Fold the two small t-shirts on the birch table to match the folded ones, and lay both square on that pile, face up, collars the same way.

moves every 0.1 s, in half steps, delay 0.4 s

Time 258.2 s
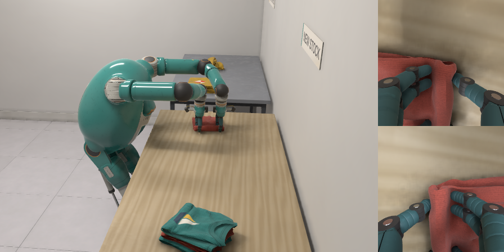C523 R516731792500599517495483598024t500480646i512521647m488521647e495654713 L545732791500599517503517402027t500523646i512479647m488480647e525661853

Rt500506500i500492499m500493499 Lt500494500i500508499m500507499
Rt500507499i500497499m500496499 Lt500494500i500508499m500507499
Rt500507499m500498499 L500508498t500494500i500502499m500502499
Rt500507499 Lt500493499
Rt500509496i500490497m500491497 L500506498t500493499
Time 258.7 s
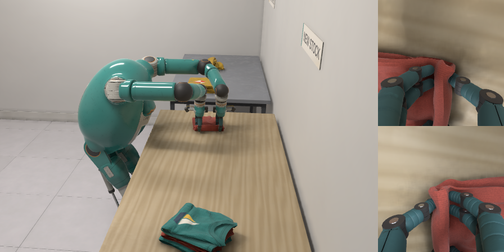C523 R516731792500598518495482598014t500486646i512518648m488517647e495654713 L545732792500598518504518402016t500517646i512483648m488484647e525661853

Rt500516491i500483494m500484494 Lt500493499
Rt500521487i500477491m500479492 Lt500498499
Rt500519489i500480492 Lt500490495i500510497m500510497
Lt500482491i500516494m500516494
Lt500477488i500520492m500520492
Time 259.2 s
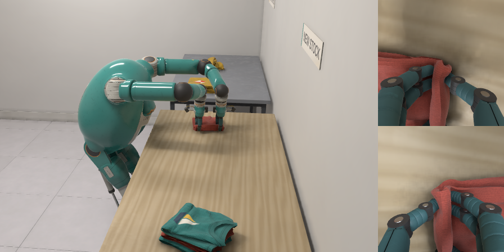C523 R516731792500598518495482598006t500493645i512516647m488516647e495654713 L545732791500598518503518402011t500511646i512482647m488483647e525661853

hold
L500508498t500481489
R500508498
L500506498
hold
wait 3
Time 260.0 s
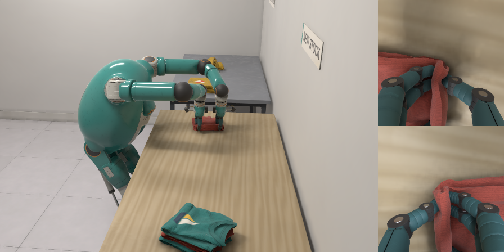C523 R516732792500598518495482598004t500493644i512514646m488515646e495654713 L545732792500598518504518402005t500506644i512484646m488485647e525661853

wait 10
R500496500 L499496502
R499486506 L500484508
R498478511 L500476510498500500500
R498472511498500500500 L498472511
R498468511496500501500 L498470511498500500500
R500466510 L500468510498500500500
R500464510498500500500 L500464508496500501500
R500464508498500500500i500483493 L500462508
R500462508496500499500 L499462506498500499500
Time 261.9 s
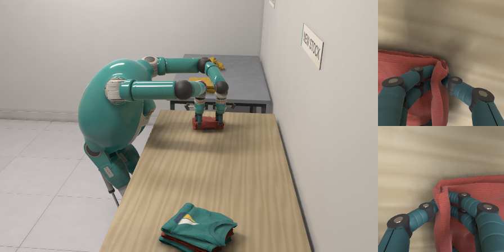C523 R516726794500599516495484599004t500493644i512514646m488514646e495650716 L545727794500599517503517401004t500506644i512485646m488485646e525658857

R499462506 L499462506496500499500
R501458504496500501500 L501460504496500501500
R502458501496500501500 L500458502496500501500
R500456502496500501500 L502456501496498501500
R500454500494500501500 L502452500494498501500
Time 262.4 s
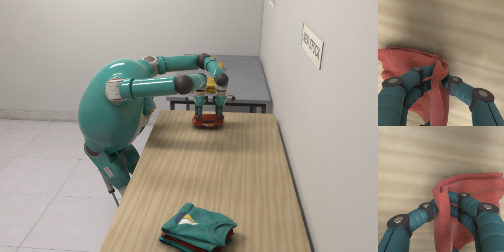C523 R516717796500599514495486599004t500493645i512514646m488514646e495646718 L545718796500599514503514401004t500506644i512485646m488485646e524654860

R502446493492498500500 L503448495494496501500
R505442486492494500500 L504444493494494499500
R507440480492492500500 L506438490492492500500
R508440475492490500500 L509440486492490500500
R510442473492486500500 L510444483492488500500
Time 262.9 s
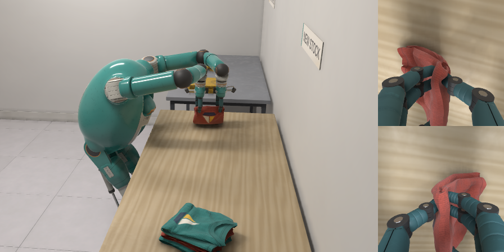C523 R516704797499600509495491599004t500492645i512514646m488514646e494637721 L545704796499600509504509401004t500507644i512485646m488485646e523648863

R509450471490486500500 L508452484489486498500
R509466471490486500500 L509464486489484498500
R509478471489484498500 L509478487491484498500
R509488471489484498500 L507488486491486498500
R508494473491484498500 L505494488491484498500
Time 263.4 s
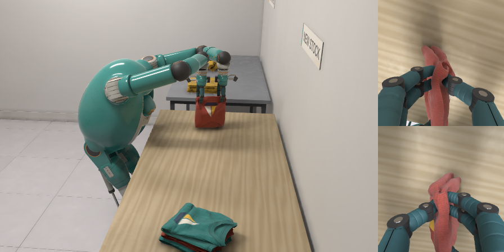C523 R518688790499600501485499599004t500492645i512513646m488514646e491629720 L547688792499600501514502401004t500507644i512485646m488485646e522642862

R508496473491484498500 L506496490489482498500
R508496473489482498500 L506498490489482497500
R510496473489482498500 L506498490491482496500e498494507
R510498473491482496500 L504498491491482498500
R509498471491480496500 L504496491491480496500
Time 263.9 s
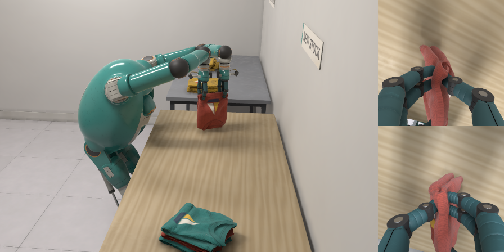C523 R521683783501600493472507596004t500492645i512513646m488514646e490627719 L549684789500600494527494404004t500507644i512485646m488485646e522641862

R509498471491478496500 L504498491491478496500
R510498473491478496500 L504498493491478496500
R512498472493478496500 L502498493491478496500
R511498470493478496500 L500498492493478496500
R511498470493478496500 L500500492492478494500
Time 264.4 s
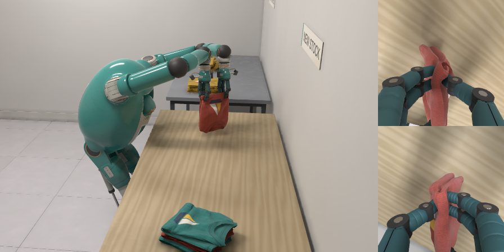C523 R523682775505599484457516589004t500492645i512513646m488514646e489626717 L550683786505599485543484411004t500506644i512485646m488485646e521640864

R512498472493476496500 L501500494492476494500
R512500474493476496500 L501500494493476496500
R512500472493476496500 L498498492495476495500
R512500472492476494500 L498498492494476493500
R512500474494476493500 L496498493494476493500
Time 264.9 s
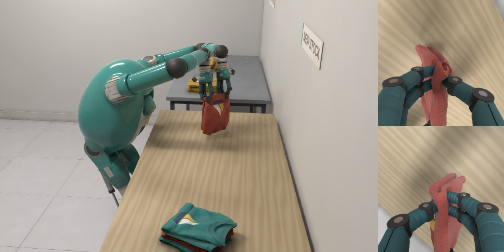C523 R527682767513597479440524576004t500492645i512513646m488513646e487625712 L551682784513597479559476423004t500506644i512486646m488485646e521640867

R513500476495476495500 L496500493494476493500
R513498476495476495500 L496500493494476493500
R513500476495478495500 L496500493494478493500
R513500478496478493500 L496498493497478495500
R513500478496478493500 L496500493497478495500
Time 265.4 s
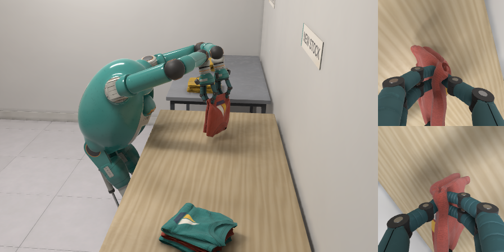C523 R531681760524594477425533557004t500492645i512513646m488513646e485625705 L550682781524594478575467442004t500506644i512486646m488485646e520639867

R514500480497478495500 L496500493497478495500e500488490
R514500480497478495500 L495500495497478495500
R512500483497480495500 L494498493499480494500
R512500483499482494500 L496500493499480494500
R511500485499482496500e486502475 L494500493499482494500
